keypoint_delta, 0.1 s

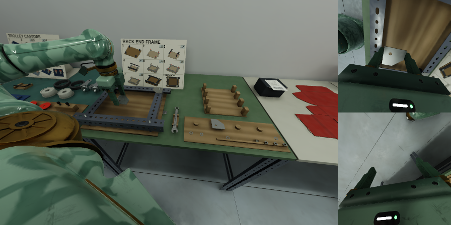R 487 239 -225, 1 100 0, -74 1 67, 110. L -223 318 400, 1 100 1, 12 -1 99, 57. Base. Head 42 46. Camera 447, 0 72 70, 100 0 0

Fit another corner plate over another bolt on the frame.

R500500500 L445500488498501496499501506 B500500500 E499500
